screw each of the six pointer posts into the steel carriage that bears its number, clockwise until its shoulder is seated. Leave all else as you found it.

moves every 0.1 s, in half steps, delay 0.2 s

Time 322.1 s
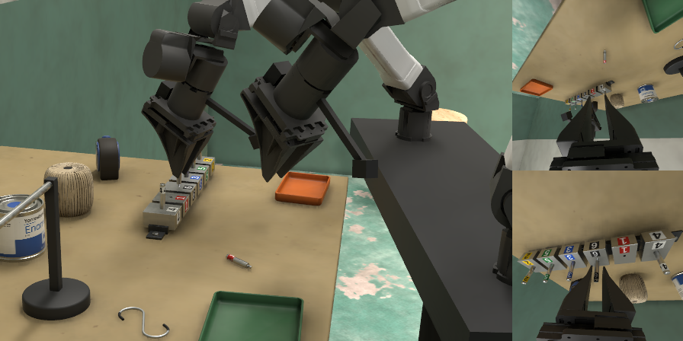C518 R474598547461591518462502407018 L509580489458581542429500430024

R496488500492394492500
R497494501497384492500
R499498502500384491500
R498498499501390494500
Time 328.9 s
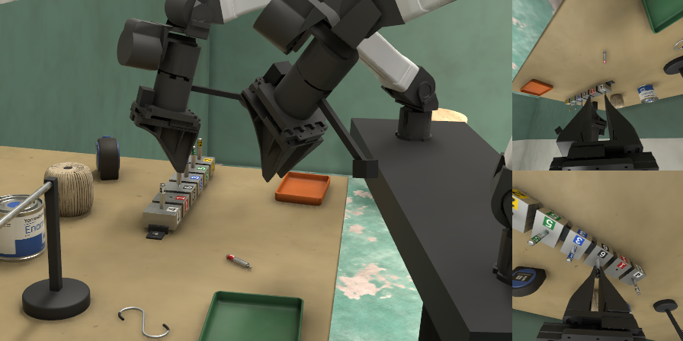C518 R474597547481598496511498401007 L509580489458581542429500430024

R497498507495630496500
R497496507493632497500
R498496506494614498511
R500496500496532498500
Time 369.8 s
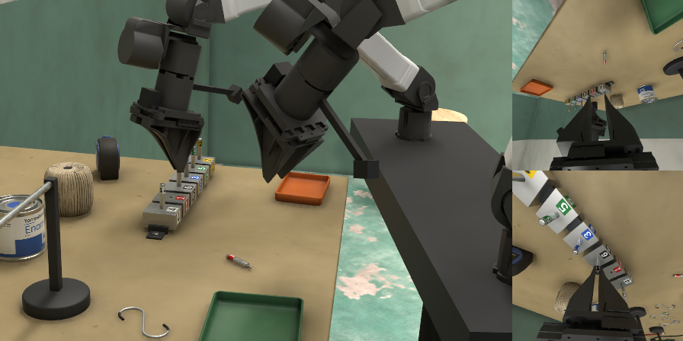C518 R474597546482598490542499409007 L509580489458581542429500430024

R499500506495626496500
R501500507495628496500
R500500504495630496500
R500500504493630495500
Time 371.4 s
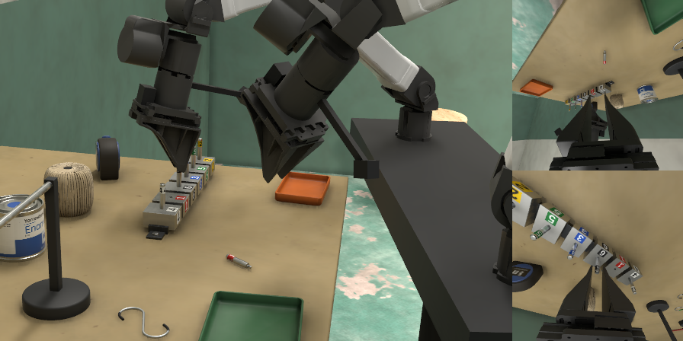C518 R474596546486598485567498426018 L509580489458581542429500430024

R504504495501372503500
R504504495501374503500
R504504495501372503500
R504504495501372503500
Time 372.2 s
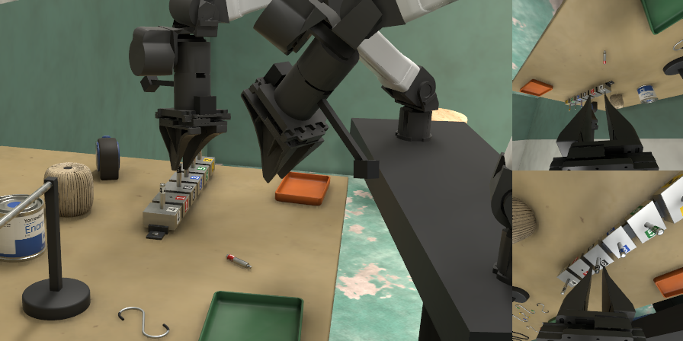C518 R474596546509598484577504563018 L509580489458581542429500430024

hold
R503498499501506498482
R497498503498548499500
R491498507498596499500
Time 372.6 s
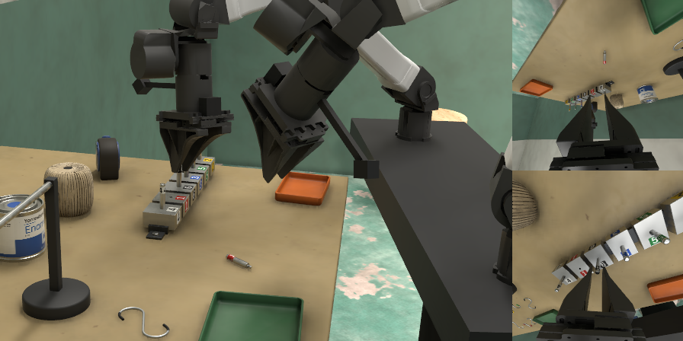C518 R475597546510598484576503565008 L509580489458581542429500430024

R492498503498622499500
R492498503498628499500
R493498506496630498500
R493498506497630497500
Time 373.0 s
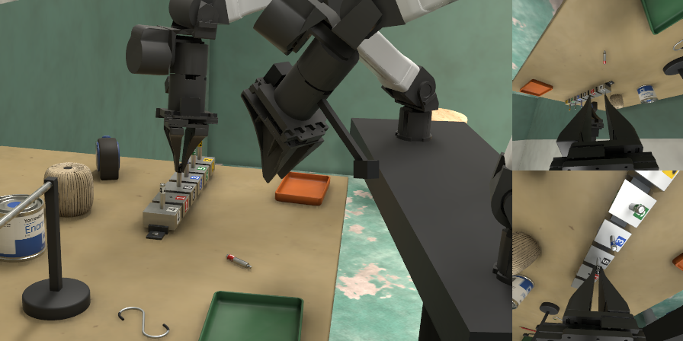C518 R474597546495598480599502486007 L509580489458581542429500430024

R495498507497628497500
R495498507499630497500
R499498508499630497500
R501498507500628496500
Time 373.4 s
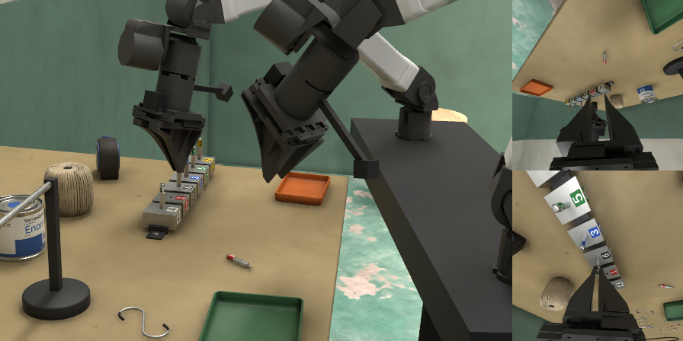C518 R473597546484598486561499421007 L509580489458581542429500430024

R503498508498628495500
R503498508498628495500
R504498506495630496500
R504498506493630495500
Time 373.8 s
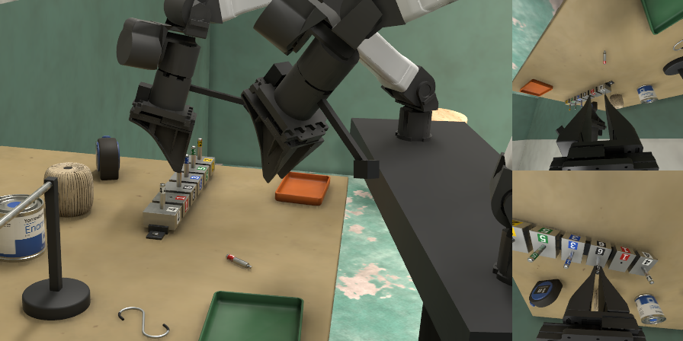C518 R473597547480598502479498402007 L509580489458581542429500430024

R504498506492632494500
R502498505492620494511
R499498502493542497500
R496498500496470500484
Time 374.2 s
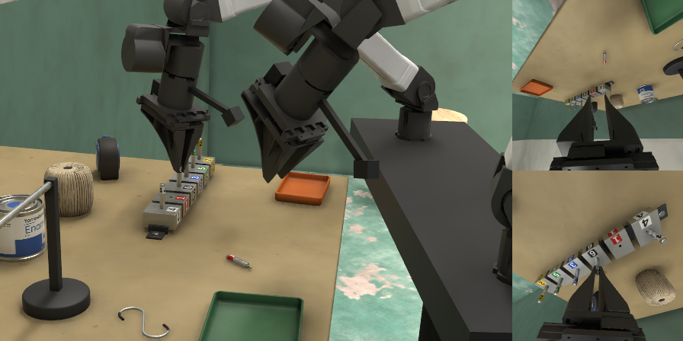C518 R474597547488598514414497449016 L509580489458581542429500430024

R496498505498490499500
R498496510499550497500
R497496507498562499500
hold
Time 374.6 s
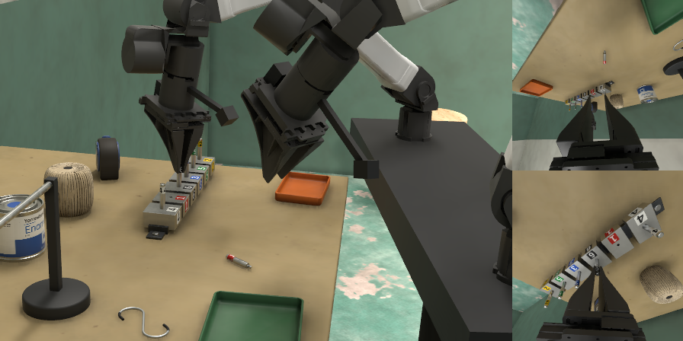C518 R474597547490599513412497453007 L509580489458581542429500430024

hold
hold
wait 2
R497496507500508500515 L481524498496500498500
R497494507500508500517 L460550498493500497500
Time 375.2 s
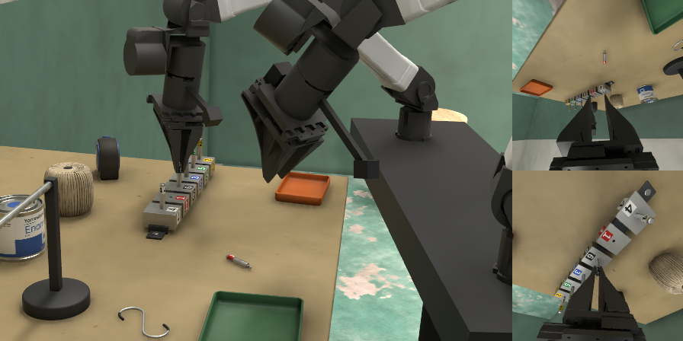C518 R474597547492599514407497464008 L509580489458581542429500430024

R493478506498506504500 L446586498492500492500
R490458502495504507500 L450602496492500492500
R492442499493500510500 L467598495493500495500
R497434497492496514500 L489584495494500498500
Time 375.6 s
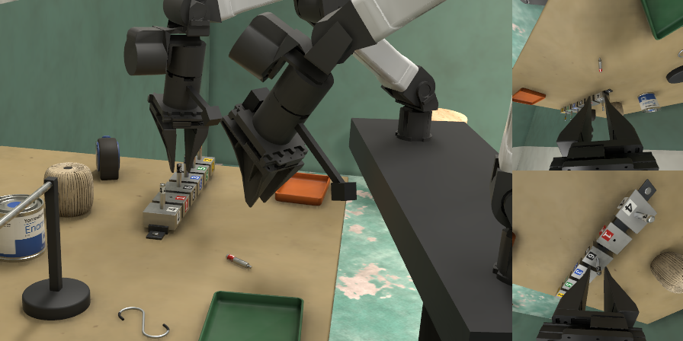C518 R474596547492599514406497466024 L502594489462584539429500430024

R499438497493492512500 L503562493
R503452499492490508500 L506546492
R506466496493486506500 L505528493
R510474498494484504500
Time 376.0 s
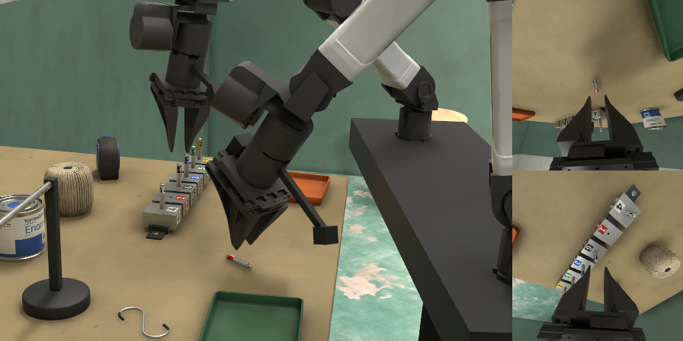C518 R474587546485598509408490462024 L500606489463585537429500430024

R512476498496480505500
R515476496496478505500
R518474495494474504500
R522474490494470504500
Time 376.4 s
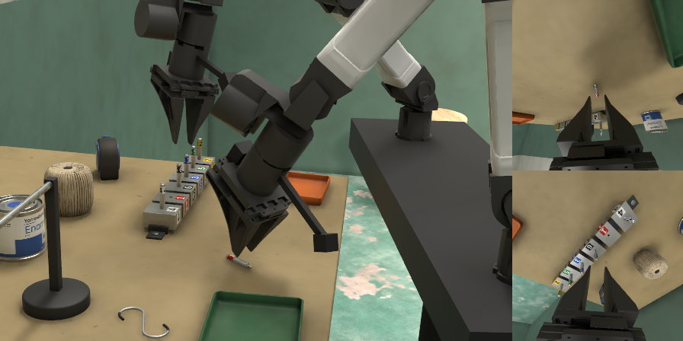C518 R476584546482598504415487449024 L500607489463585537429500430024

R524474491493466506500
R527476494495462507500
R529476497494458508500
R531476498494454508500
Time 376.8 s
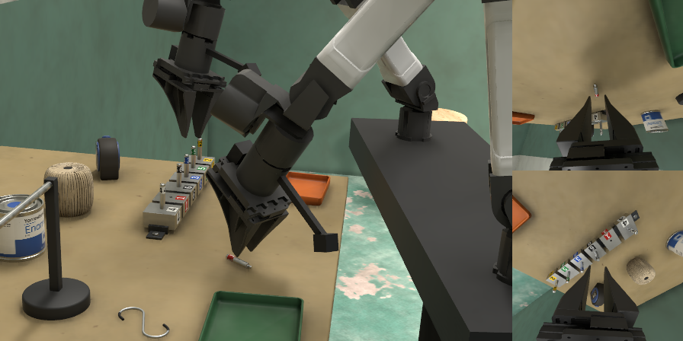C518 R480581545480598498427484434024 L500607489463585537429500430024

R535476500493446510500
R540476502494438515500
R547480507494432519500
R549484513495426522500
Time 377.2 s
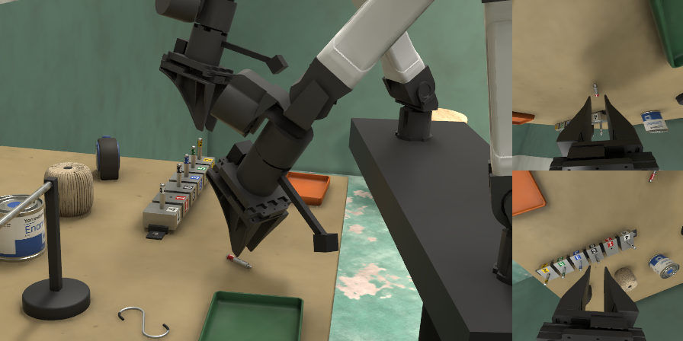C518 R487578546476596485461476411024 L500607489463585537429500430024

R551488518497420527500
R553490519498416530500
R554494521498416534500
R548498521499418537500
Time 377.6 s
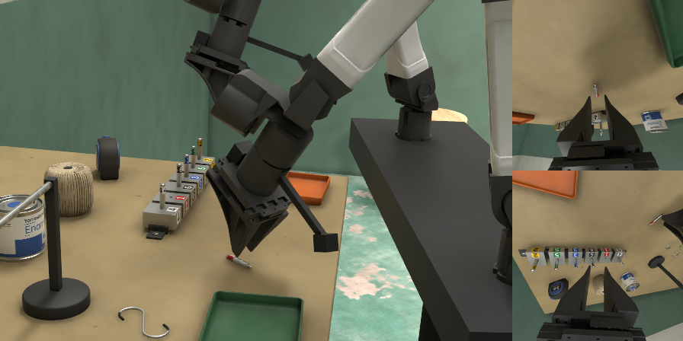C518 R496577549472592471509473404024 L500607489463585537429500430024

R548504521500420539500
R544506519502424540500
R538506519501436538500
R528504512500450530500
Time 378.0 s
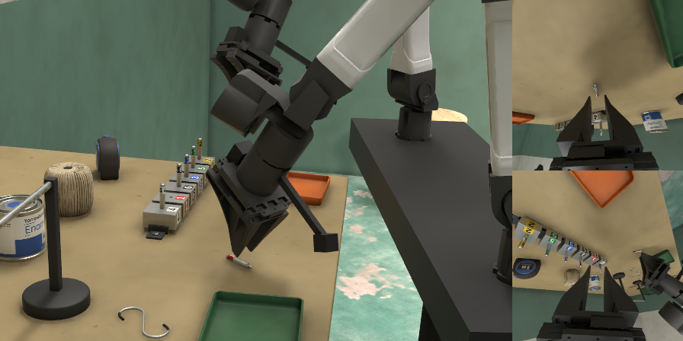C518 R504578554469584456563483424024 L500607489463585537429500430024

R521502507499464522500
R514502504500476515500
hold
R506498501500494504500
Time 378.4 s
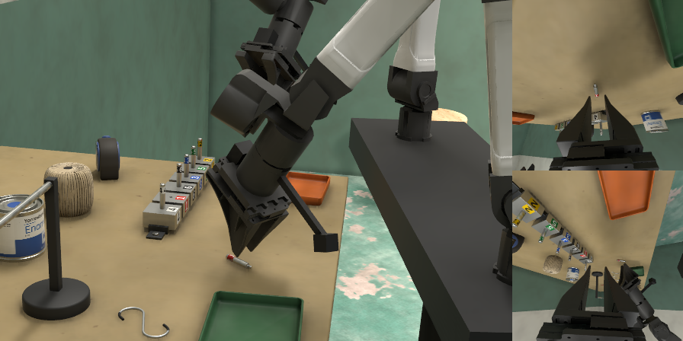C518 R508579556469580448582495443024 L500607489463585537429500430024

hold
hold
L505520504501502498500
L508532512503504497500
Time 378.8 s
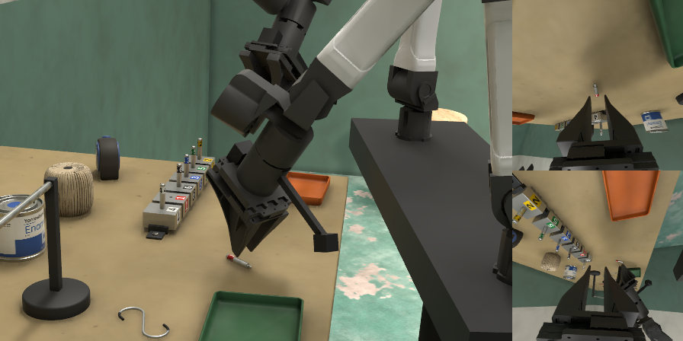C518 R508579556468579448583497445024 L500607489463585537429500430024

L507534509
L506526507
L504518506
L504514506
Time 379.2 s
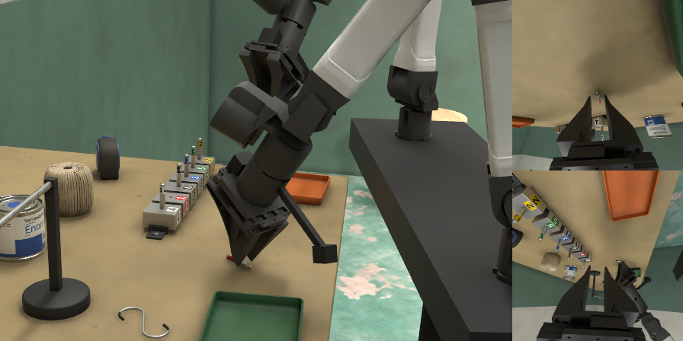C518 R508579556468579448583497445024 L501611490464585539428501431024

hold
L505514504501500498476
hold
hold
hold
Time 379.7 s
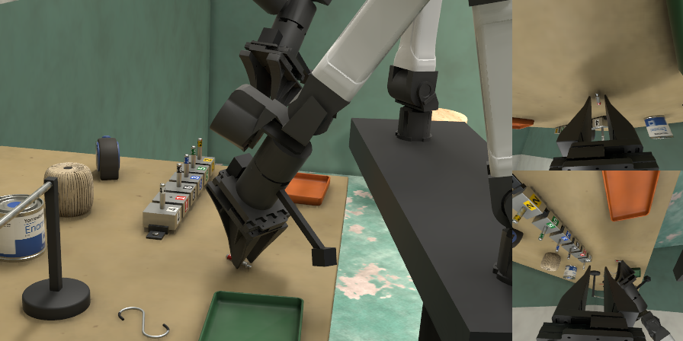C518 R508579556468579448583497445024 L500612490463585539428500431011

hold
hold
R500506491490508493500 L501474507503502499500
R494512484481518488500 L493436512504504502500
R490514474471526481500 L490398533510514507500
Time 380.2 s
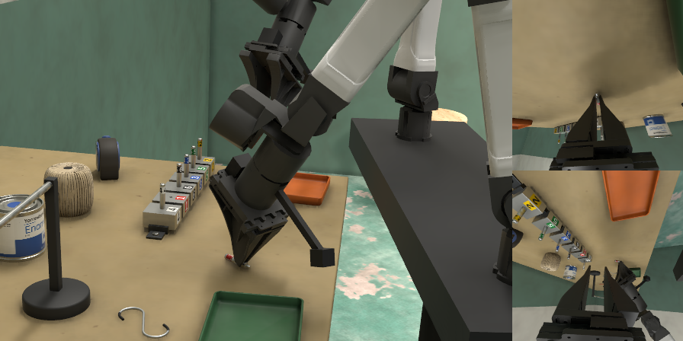C518 R508579556468579447582495443024 L500611490463585539428501431006

R487514470466532477500 L489382556519526512500
R486510468462534473500 L494392580529540519500
R488506468463532471500 L500418591532546521500
R487502470461530470500 L511442596534552517500
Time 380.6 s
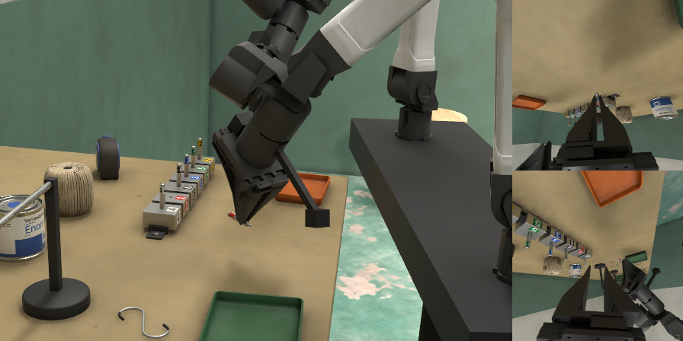C518 R505580550467570437567471432024 L499593499466578552418503442006

R489500471461528470500 L514454593534552517500
R490498474462526468500 L511458581530544517500
R491496476460524467500 L508466562524534515500
R492492479460524465500 L507474544518524510500
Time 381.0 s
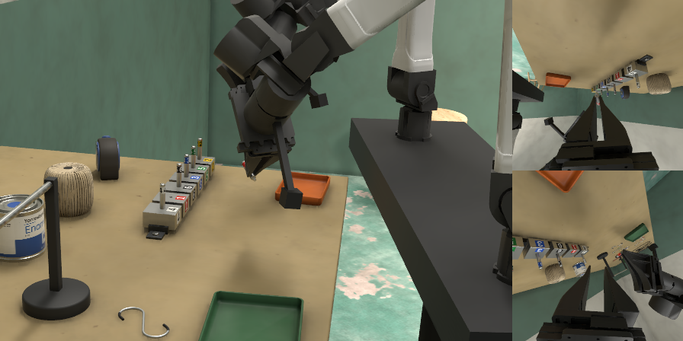C518 R502578543466557425542438434024 L503584517481560577403503474006

R493490482459522463500 L504482530512516507500
R495488482460518461500 L500488520507510505500
R499490482462514462500
R507498475471510470500
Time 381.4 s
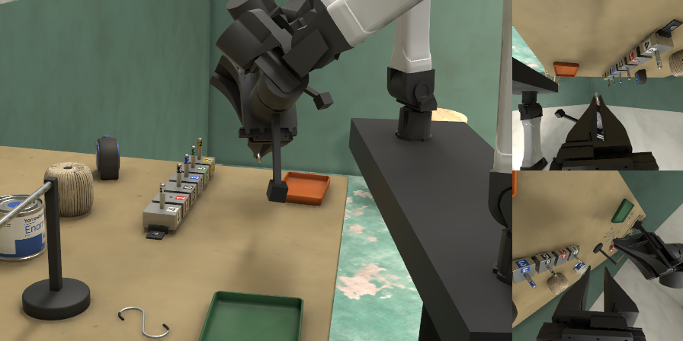C518 R501575539467545417519417447024 L504581521486555582402501483006

R512506468481506479500
R508514471490502487500
R507516475496502494500
R505516485
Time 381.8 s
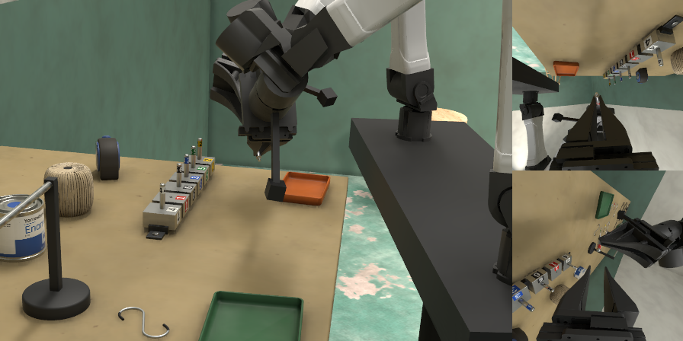C518 R502574534469537413504408460024 L504581521486555582401501483006

hold
hold
hold
R500512485500500500500
R498516469
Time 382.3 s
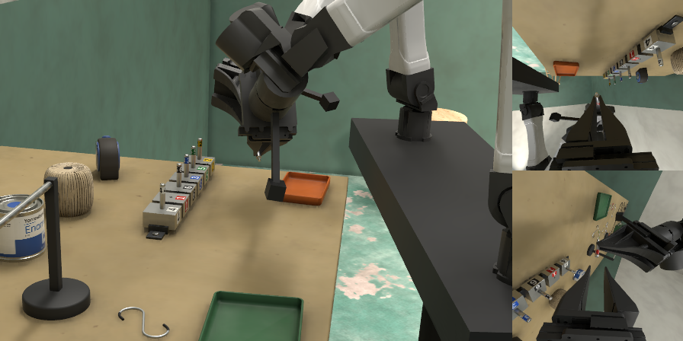C518 R502575532468537413504408460024 L504581521486555582401501483006

R501520461500500500500
R501516461
R499510467
R499506473
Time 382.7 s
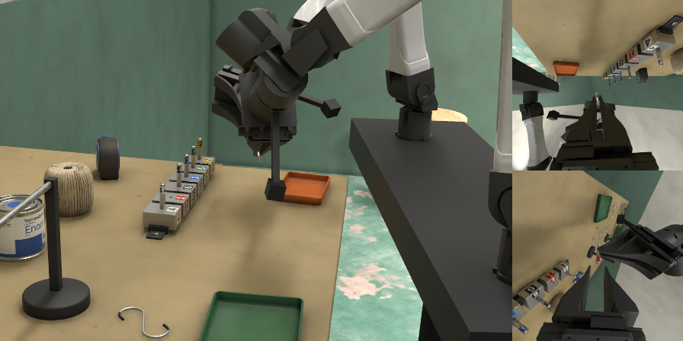C518 R503578527469537413503408460024 L504581521486555582401501483006

R498504480
R498504484499500502500
hold
hold
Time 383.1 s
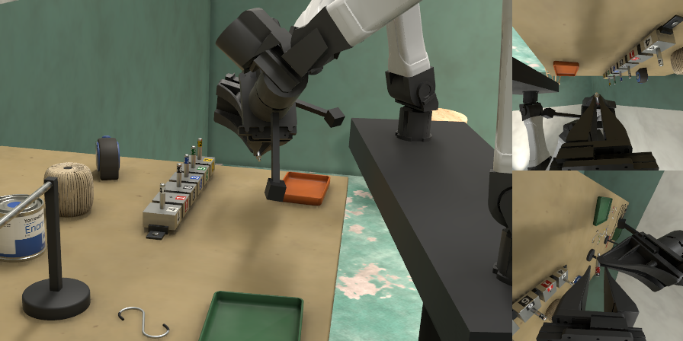C518 R504580523468537412504408460024 L504581521486555582401501483006

R496500494499500502476
hold
hold
hold
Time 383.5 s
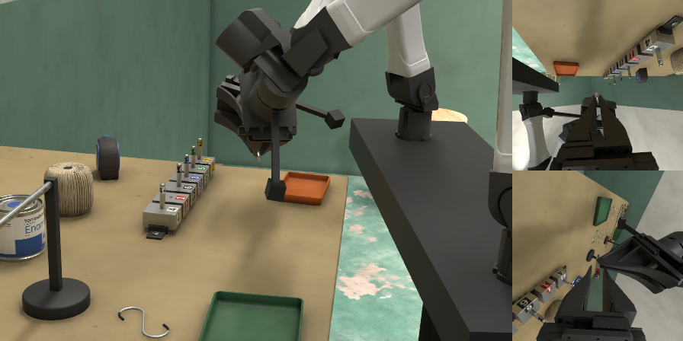C518 R504580523468536412504408460007 L504581521486555582401501483006

hold
hold
L497494507504504502517
hold
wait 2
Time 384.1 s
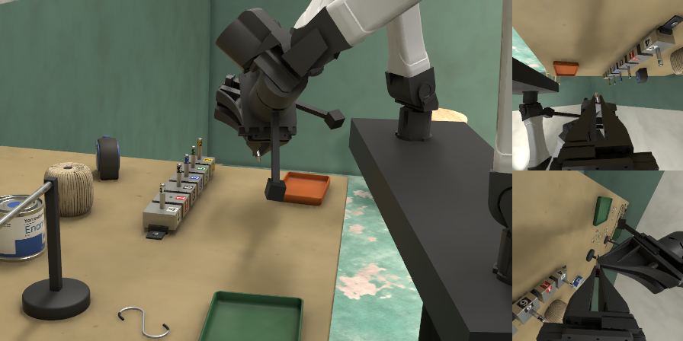C518 R504580523468536412504408460007 L504581521486554583401501483023

R496496505500500500500 L501496494502500501500
R493486525 L505492474500500500500
R480486535507498505500 L513492451497496497500
R453490532517496516500 L515492435490490493500
R436500516528492525500 L518496443483480488500
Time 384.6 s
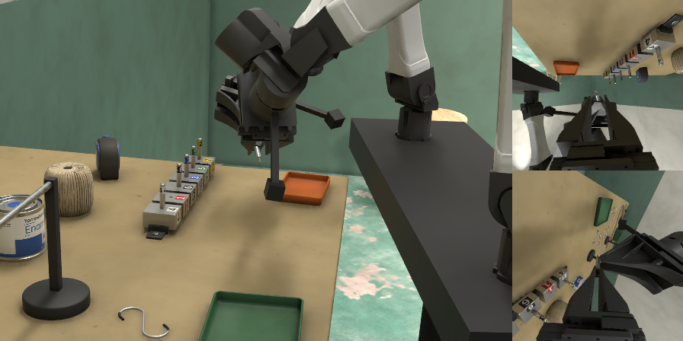C518 R502580527469539413504409458007 L504580516486556582402501482023

R432508497536486533500 L520504463477470483500
R439522489543482532500 L515506480473462482500
R447532492546478529500 L510502491473456486500
R457530494547474527500 L503496497476454490500
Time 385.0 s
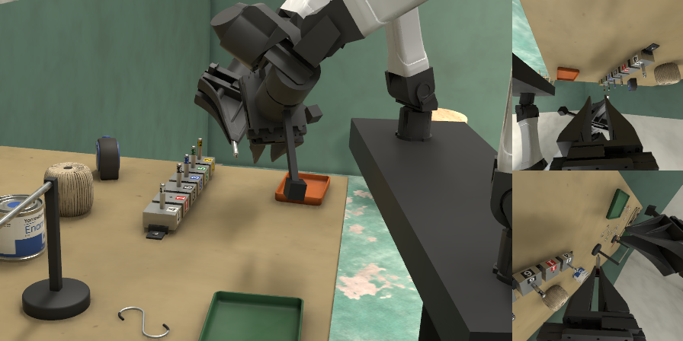C518 R492580528467549419522421443007 L507580509479566572406506467023

R462526497546474524500 L497490501480450496500
R466520498544472524500 L495486502483448499500
R469518502544468524500 L494480504487448505500
R475516507543466521500 L493476506492452508500
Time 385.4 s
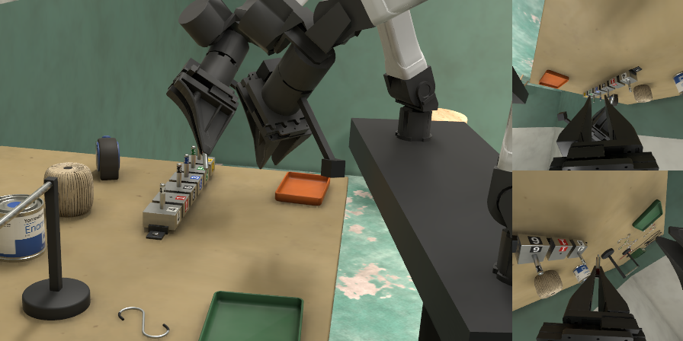C518 R482586528469568434548451427007 L508581508463579549424504435023

R478514510542466518500 L492476508496460509500
R482514512543464516500 L492478508499470508500
R483514514539464515500 L493480506501480507500
R486518513535468511500 L493482506501488507500
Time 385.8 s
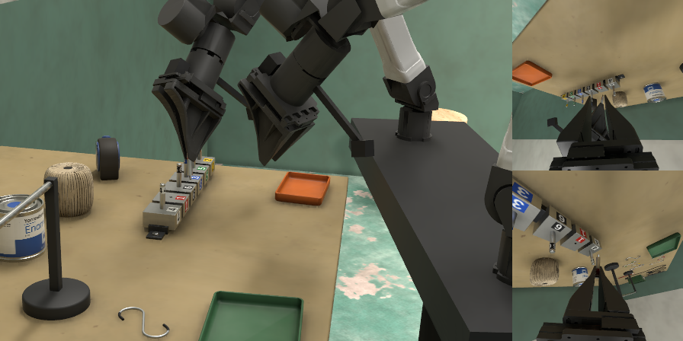C518 R478588530472581449569481431007 L508580508449580532445499416023

R484522513525474507500
R481528509515484505500
R477532508506492502500
R477530503499498502500
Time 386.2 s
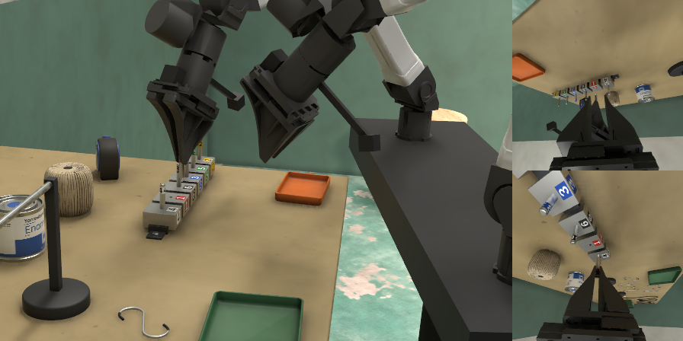C518 R475590533475588459581496441007 L507579508447580529449497414023

R479524504
R484516502
hold
hold
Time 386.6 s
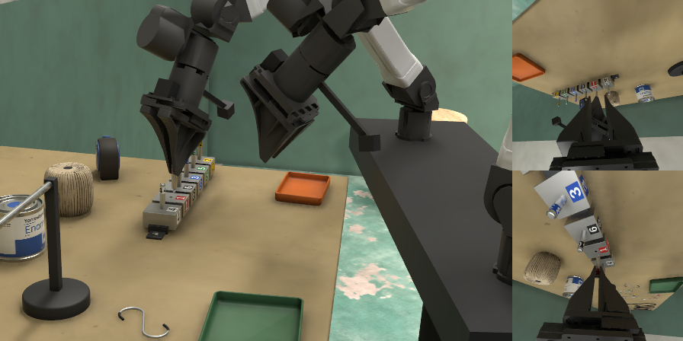C518 R472595533474588459582497442007 L508579508447580529449497414023

R495510502
hold
R496512500
R497518501503500499500
R497520501504502500500
R497518503
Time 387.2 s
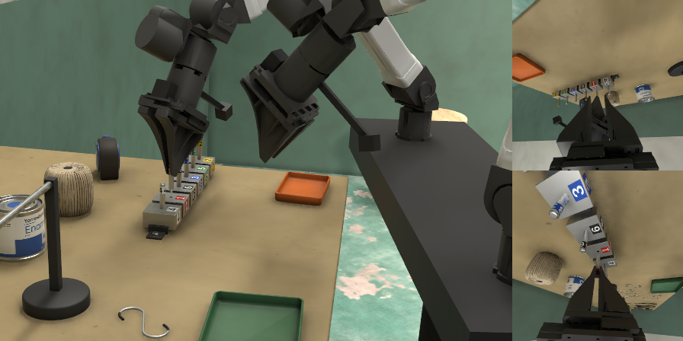C518 R472595533475588459582497442007 L507579508447580529449497414023

R497516501503500499500
R500520500
R498522504
R500518500
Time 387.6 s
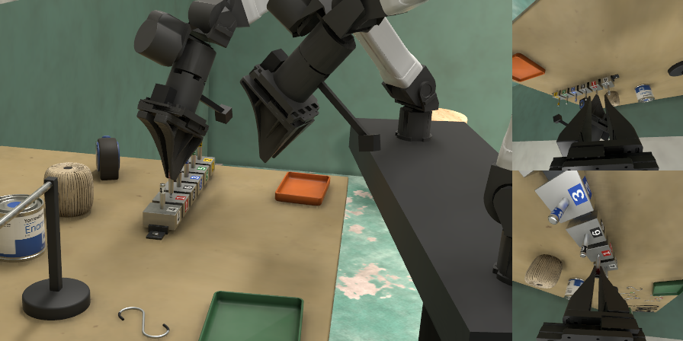C518 R472597534475588461582498442007 L507579508447580529449497414023

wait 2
R499508497503528499500
R501500492502556501500
R502506496504586502500
R502512496506602501500
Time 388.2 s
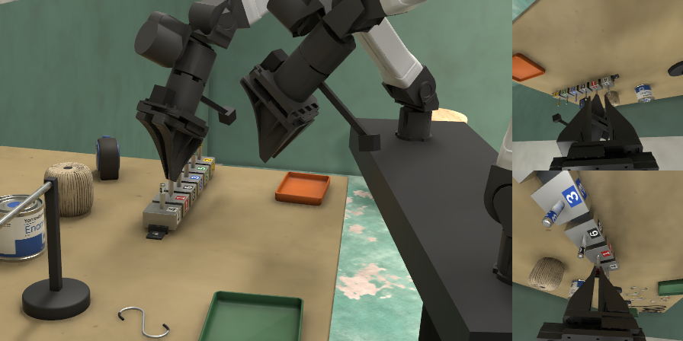C518 R472597533469589466570498429007 L507579508447580529449497414023

R501512498506598501500
R501510498506588502500
R501510498504566502500
R501510498504548500500
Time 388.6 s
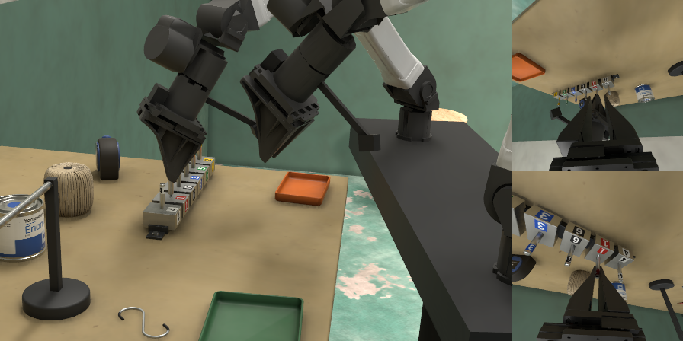C518 R472597534455589496511501401007 L507579508447580529449497414023

R501510498503536499500
R501510498502530501500
R501510498502524501500
R501510498503520499500
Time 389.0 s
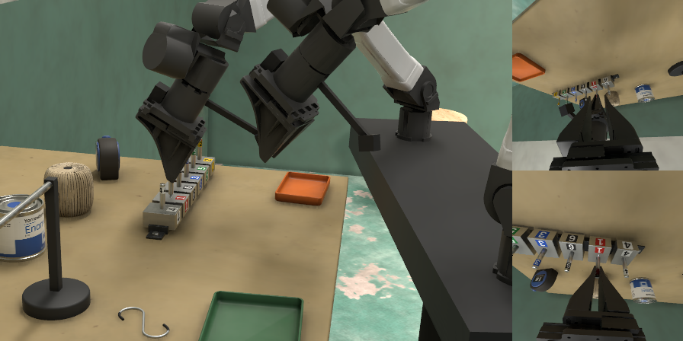C518 R472597534455589510481502402007 L507579508447580529449497414023

R501510498503514499500
R501510498503510499500
R501510498503508499500
hold
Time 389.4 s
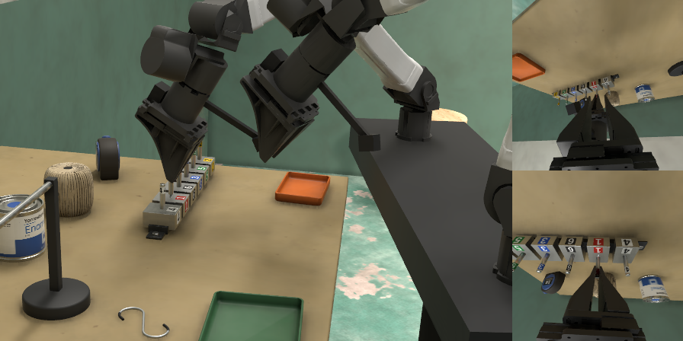C518 R472597534456589514473502404007 L507579508447580529449497414023

hold
R500500500500500500500
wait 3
R501502498500500500511
hold
R500500500
